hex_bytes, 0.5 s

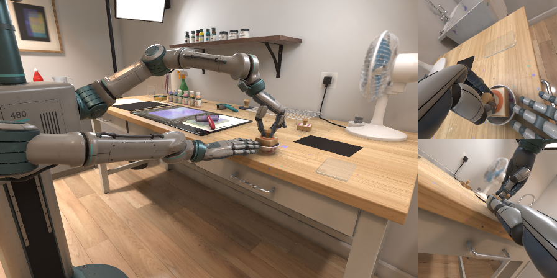R 82 307 661, 52 81 26, 79 -58 22, 26, tips 56 104 74, 27 140 92, 2 150 97, -18 141 93, -40 120 81. L 192 206 688, -7 100 6, -97 -8 21, 4, tips 16 -35 121, 20 -58 122, 4 -51 122, -12 -53 120, -28 -100 99. Camera 383, 0 31 95, 100 -1 0

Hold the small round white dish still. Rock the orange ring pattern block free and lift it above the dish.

7FD83B7B18007FF801C878008008008008008008187FF7FB8008008008008008007F282D7B08EE863811FFF8007F97EF80480C7F5800800800800800800800800800
